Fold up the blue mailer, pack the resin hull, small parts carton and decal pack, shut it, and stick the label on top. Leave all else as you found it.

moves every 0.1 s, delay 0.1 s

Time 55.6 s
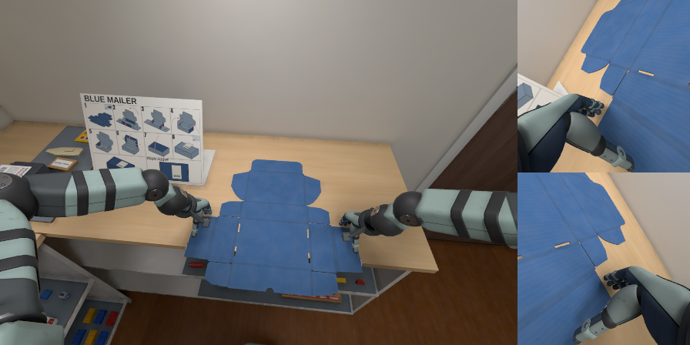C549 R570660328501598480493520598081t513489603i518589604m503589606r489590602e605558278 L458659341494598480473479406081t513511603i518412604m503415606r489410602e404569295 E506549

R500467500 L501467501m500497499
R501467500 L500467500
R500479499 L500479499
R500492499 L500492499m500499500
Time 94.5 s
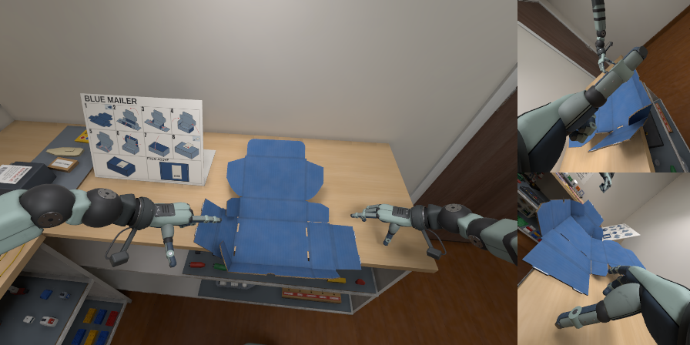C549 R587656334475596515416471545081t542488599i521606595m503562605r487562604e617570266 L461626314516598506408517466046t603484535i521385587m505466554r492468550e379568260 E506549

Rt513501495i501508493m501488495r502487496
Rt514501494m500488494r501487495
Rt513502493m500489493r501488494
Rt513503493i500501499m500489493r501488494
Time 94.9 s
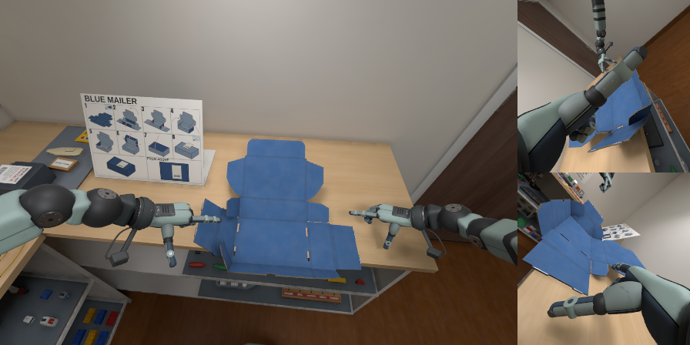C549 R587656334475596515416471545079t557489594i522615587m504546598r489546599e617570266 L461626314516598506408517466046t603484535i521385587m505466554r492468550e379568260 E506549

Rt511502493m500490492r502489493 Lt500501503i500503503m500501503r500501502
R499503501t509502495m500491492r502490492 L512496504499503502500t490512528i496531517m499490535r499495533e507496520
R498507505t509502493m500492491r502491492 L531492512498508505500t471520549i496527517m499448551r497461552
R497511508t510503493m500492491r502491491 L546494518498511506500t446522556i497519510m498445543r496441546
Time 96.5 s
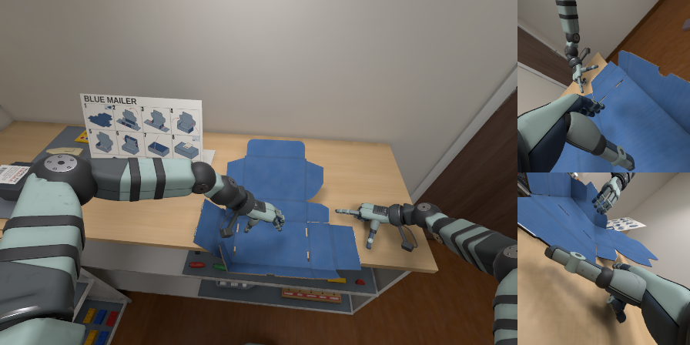C549 R583673345475596515415471545052t597506555i522616587m505526563r493521564e606589275 L506653330500600500400500491081t513510603i517414605m503411606r490410602e423570306 E506549

Rt504506487m500502497r500502496 L501528500
Rt504506487m500503498r500502497 L500521500
Rt503505490m500503499r500502497 L500515500
Rm500504499r500502497 L499509499
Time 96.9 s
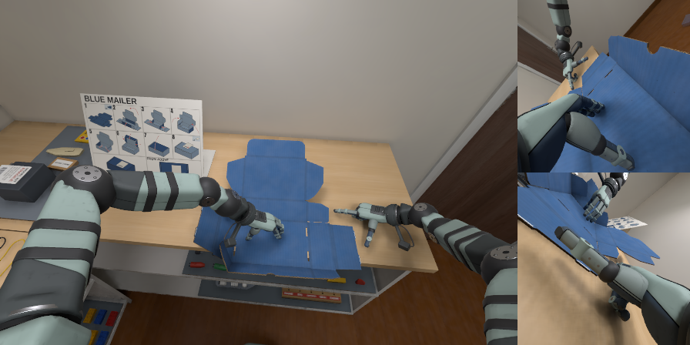C549 R583674346475596515415471545046t603513539i522616587m505529558r493523559e604593276 L507665330500600500400500491081t513510603i517414605m503411606r490410602e427578307 E506549

Rm499504499r499503498 Lm500499500
Rm499503498r499502497
Rm500502497r500502497 L498505499
R500499500m500502497r500502497 Lm500499501
Rm501500498r500502497 L498505498t499500500
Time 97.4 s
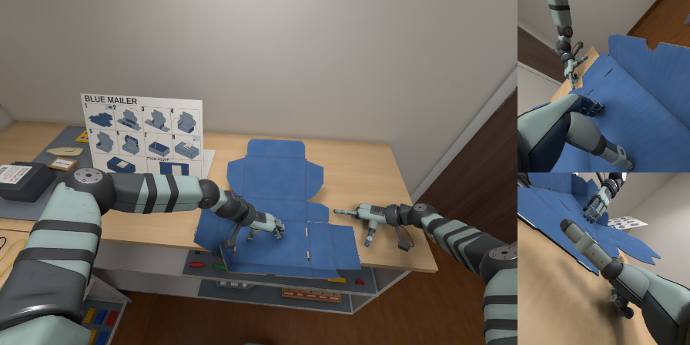C549 R583674346475596515415471545046t603516535i522616587m504534555r492526555e604593277 L507665331502600501400502491081t513510603i517414605m504411605r490410602e427579307 E506549

R497499500r500503497
R488500502
R478501504r500503498 Lm500498501
R473501505r499502498 Lt499500500
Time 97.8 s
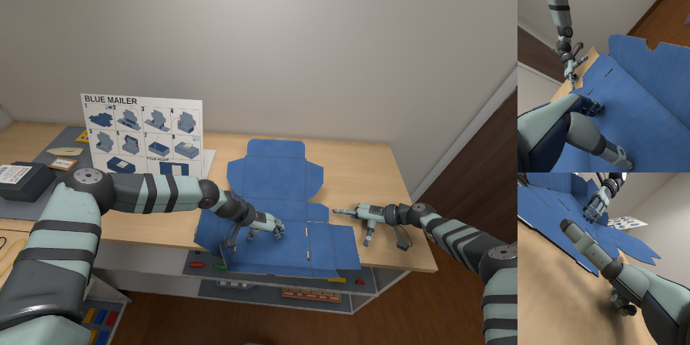C549 R581675347475596515415471545047t603516535i522616587m505534553r492529551e603593277 L507665331502600501400502491081t513511603i517414605m504411605r490410602e427579307 E506549

R475499502499501501500
R483491492493504502500m499500501 Lm499498501
R491483482487508504500i500501499
R493479477484509505500i501501499e518473491
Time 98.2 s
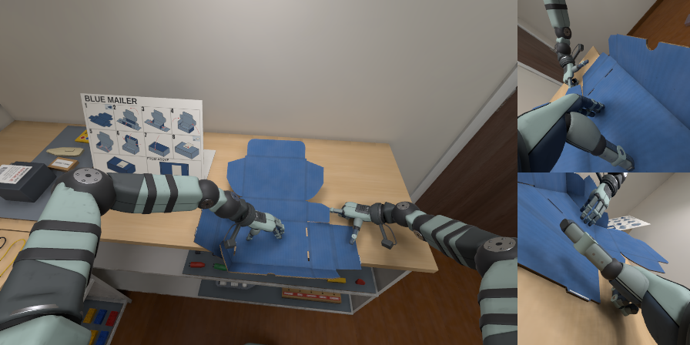C549 R572674347474596512417472548046t603516535i521616587m505534553r491531549e603589279 L507665331502600501400502491081t513511603i517414605m504411605r490410602e427579307 E506549

R492482477483509505500i501502499 Lm499497501
R490483478483509504500m501500500
R489485480484509504500i502501499
R486485482484510504500i502501499
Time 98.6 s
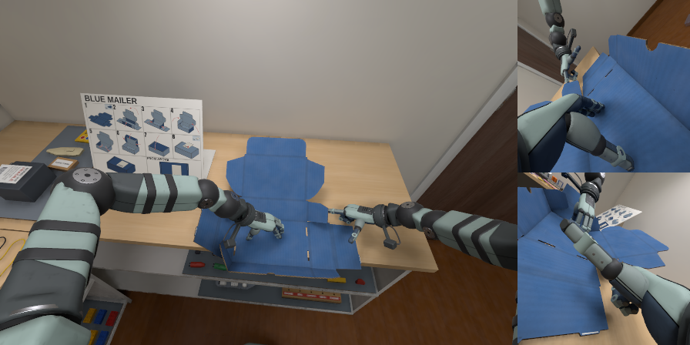C549 R567666337467594493427480565047t603516535i521617586m504534554r491531549e609578276 L507665331502600501400502491081t512510603i517414605m503411606r490410602e427579307 E506549

R482485484485509503500i503504495 Lm499497500
R475483488488506498500
R468484493491504493500i503504495
R463490501493506491500i503504495
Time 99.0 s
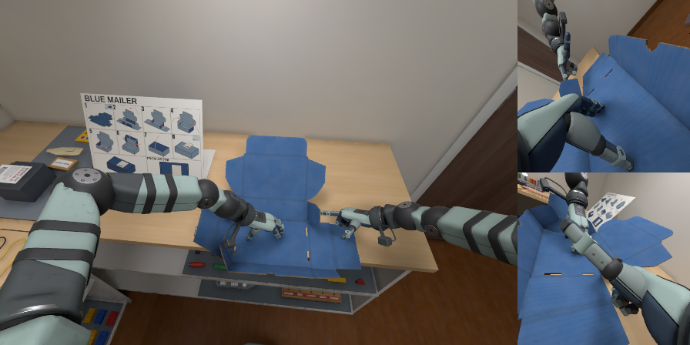C549 R560659330463590478437493577047t603516535i522618585m505534554r491531549e611570274 L507665331502600501400502491081t512511603i517414605m503411606r490410602e426579307 E506549

R465497506495508491500i502504495e480491519 Lt501500500
R478500506497505494500i500504495e486497513 Lm500496500
R497501501500500499500i498504495e497501503
R522502496503496506500i497504495e514510488
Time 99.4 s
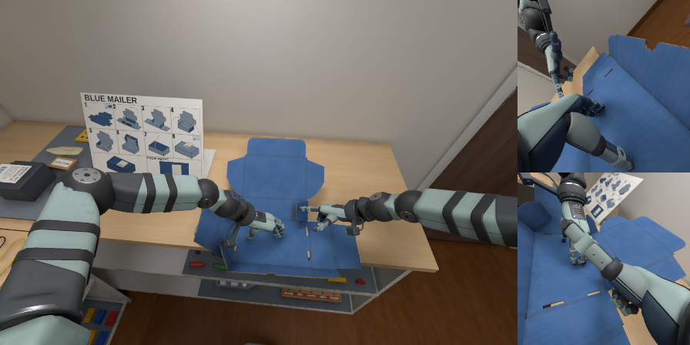C549 R547657331471592473444507582049t603516535i524620582m505534554r491531549e605565280 L507664331502600501400503491081t513510603i517414605m503410605r490410602e427579307 E506549

R541503491505493511500i497502497e524514477 Lt500501500e506503502
R549500485506495512500i498498503 Lm499498500
R547496479505498509500i500494507
R541491473503501507500i501494508
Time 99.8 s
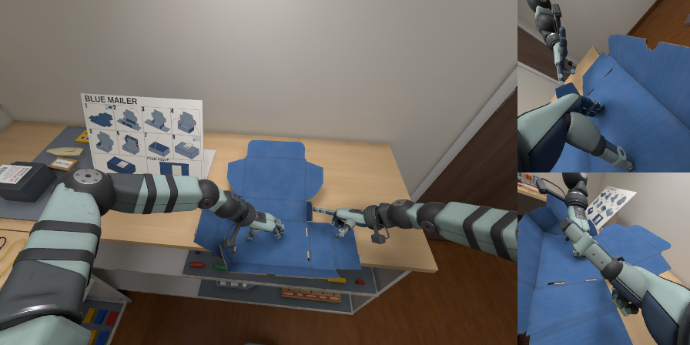C549 R560658328462590477438495578050t603516535i520623579m505534554r491531549e613569272 L507665331502600501400502491081t513511603i517414605m504410605r490410602e427579307 E506549

R533490466500502505500 Lm499497500
R522494459498502503500
R513498454495501502500
R507501451493501501500
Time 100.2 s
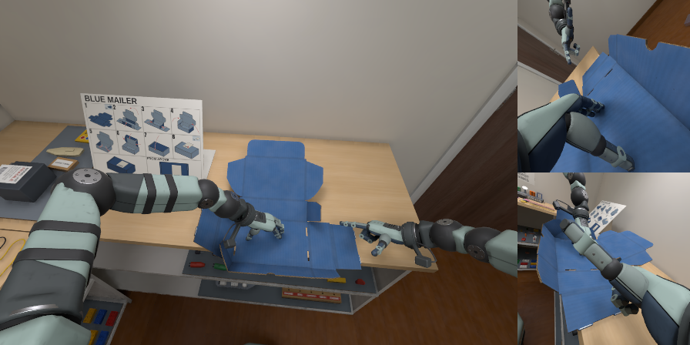C549 R574654314455587479441488580047t603516535i521617586m505534554r491531549e623567256 L507665331502600501400502491081t513511603i517414605m503410605r490410602e427579307 E506549

R505503449493501500500e512502460
R504504448493501500500e512508454 Lm499497501
R503503452494501501500
R501501471496500501500
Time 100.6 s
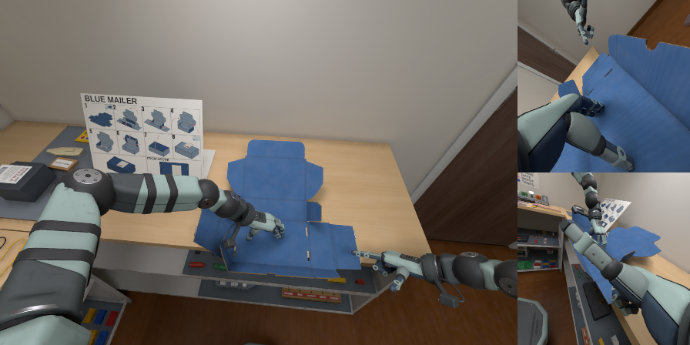C549 R576656292453584472442495582047t603516535i521617586m505534554r491531549e628569238 L507665331502600501400502491081t513511603i517414605m503410605r490410602e427579307 E506549

hold
hold
hold
hold
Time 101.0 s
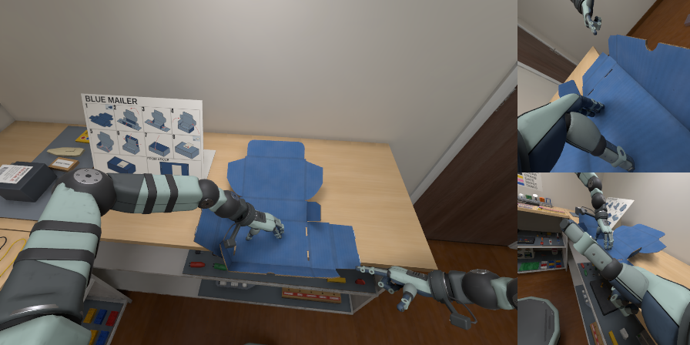C549 R576656285453582469442497582047t603516535i521617586m505534554r491531549e629571231 L507665331502600501400502491081t513511603i517414605m503410605r490410602e427580308 E506549

hold
R501500500 Lt499499500
hold
hold
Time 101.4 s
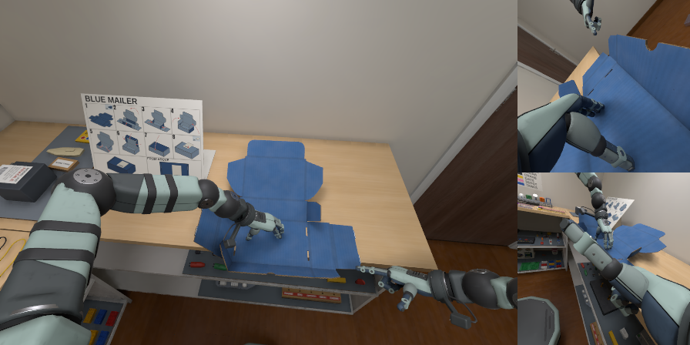C549 R576656285453582469442497582047t603516535i521617586m505534554r491531549e629571231 L507665331502600501400502491081t513511603i517414605m503410605r490410602e427580308 E506549

hold
hold
hold
hold
hold
Lt501500500
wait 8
Lm500498499
hold
hold
hold
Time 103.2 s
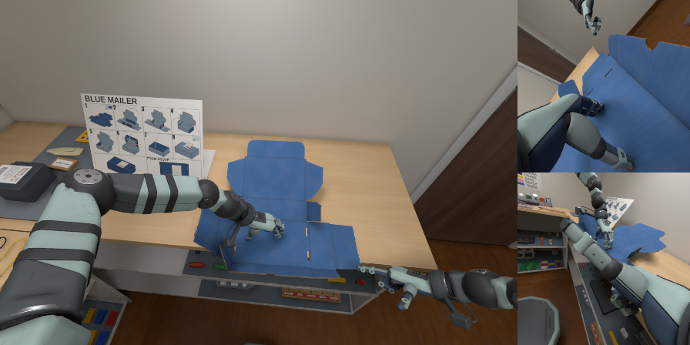C549 R576656285453582469442498582047t603516535i521617586m505534554r491531549e629571231 L507665331502600501400502491081t513511603i517413605m504410604r490410602e427580307 E506549

Lt499500500m499498501
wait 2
R495511488 Lt500499500m500498501
R489522478 Lm500498501
R482522480 Lm500498502
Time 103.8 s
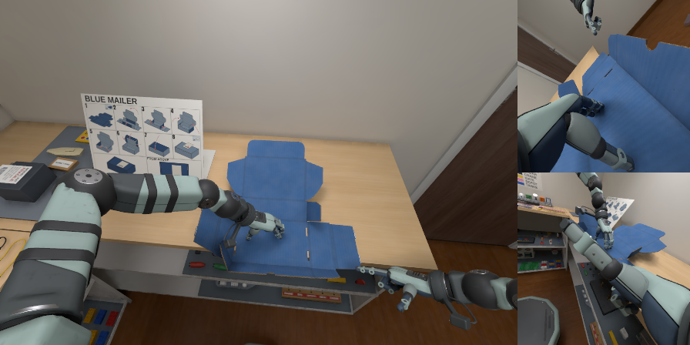C549 R576658284453583469442498582047t603516535i521617586m505534554r491531549e629572230 L507665331502600501400502491081t513511603i517412605m503410604r490410602e427580307 E506549

R476516491
R470510500
R468505506
R479500508
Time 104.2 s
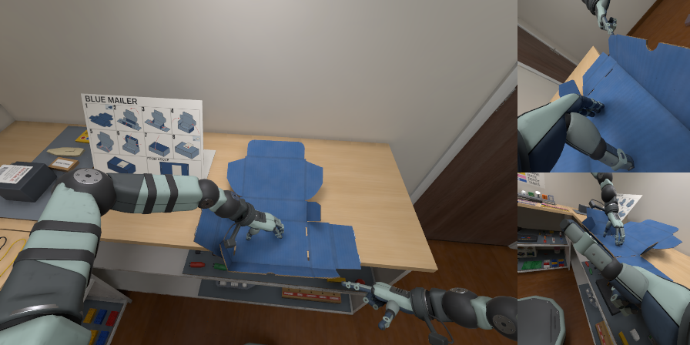C549 R566665279453582469442498582047t603516535i521617586m505534554r491531549e628572238 L507665331502600501400502491081t513510603i517412605m504411606r490410602e427580308 E506549

R492495509500500499500
R500485515499497496500 Lm499498500
R501478523497494492500
R494475526496493489500i501501499 Lm499497500
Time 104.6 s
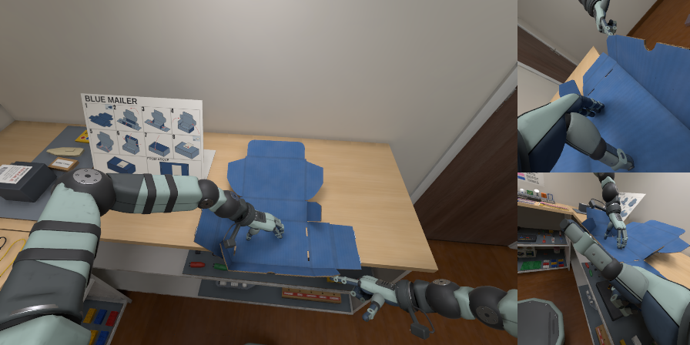C549 R561663284455583468441500581047t603516535i521616587m505534554r491531549e626570245 L507665331502600501400503491081t513510603i517412605m504410606r490410602e427580307 E506549

R486475525496492488500i502503497
R477479519497491487500i502504495
R469484513497491486500i503504495
R465492504497492488500i503504495
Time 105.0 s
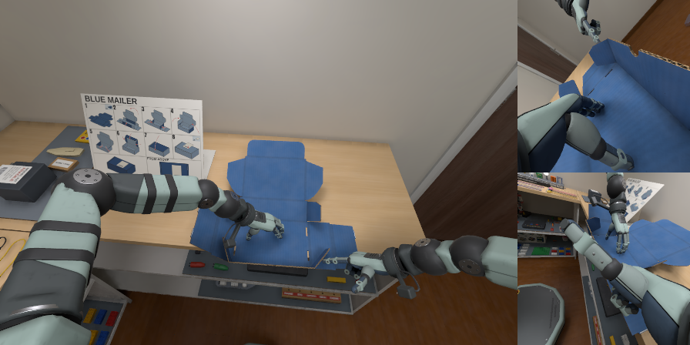C549 R557653293474587459433515573047t603516535i521616586m505534554r491531549e620559259 L507665331502600501400502491081t513510603i517412605m503410605r490410602e427580307 E506549

R466499497498493491500i504504495
R479502495499496495500
R497501497500499499500i502504495 Lt500501500
R521501500502504506500i500504495e520510478
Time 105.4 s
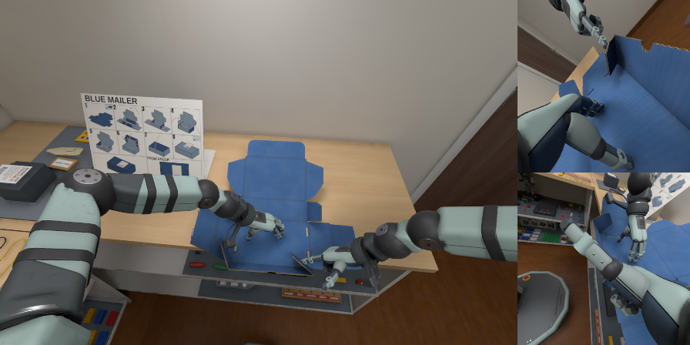C549 R546652293491588454430527566047t603516535i523618585m505534554r491531549e610553273 L507665331503600501400503491081t513510603i517412605m504409605r490410602e427580307 E506549

R540501500503508512500i498504495e535519456 Lm499499500
R547504492503508513500i497504495
R543507484503507511500i498500500
R535509481505507507500i500498503 Lm499499501
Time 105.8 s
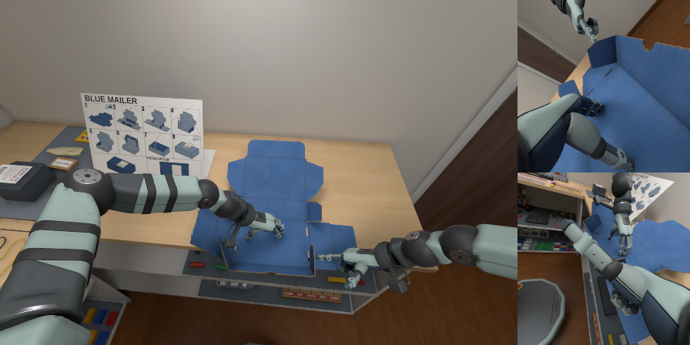C549 R558652292475588459433516573049t603516535i522621581m505534554r491531549e620558257 L507665331502600501400502491081t513511603i517412605m503410605r490410602e426579307 E506549

R527510483508506504500i500495505 Lt500499500
R518511488512507502500i500496504
R512513493515508500500i500499501
R509514496517509500500i501502498
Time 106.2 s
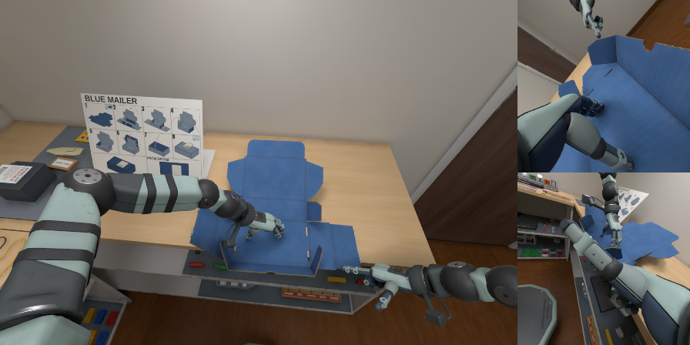C549 R569657286465589472440501580046t603516535i521616587m505534554r491531549e628567236 L507665331502600501400502491081t513511603i517412605m503410605r490410602e427579307 E506549

R509514497518509500500e498534451
R509515497518509499500e493532455
R510515496518509499500e491525462
R509514497518509500500e489523467
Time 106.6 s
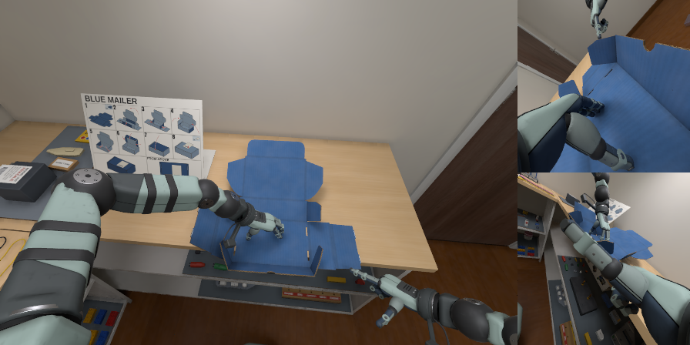C549 R573664286464593500451481585047t603516535i522617585m505534554r491531549e627581215 L507665331502600501400502491081t512510603i517412605m503410605r490410602e427580308 E506549

R509515496517509500500e486525468
R508515497518509500500i500499501
R509516497518509499500
R509518498516508499500 Lm500498501
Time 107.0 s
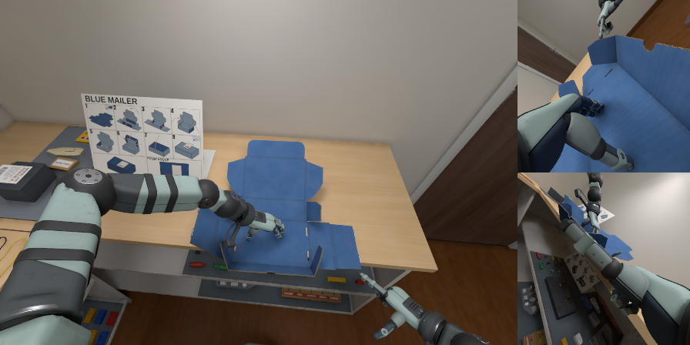C549 R577670285466589529462458583047t603516535i522617585m505534554r491531549e622592202 L507665331502600501400502491081t512510603i517412605m503410605r490410602e427580308 E506549

R510523501513507500500
R510531505508505500500
R509535507
R506524506501501500500 Lm500499500
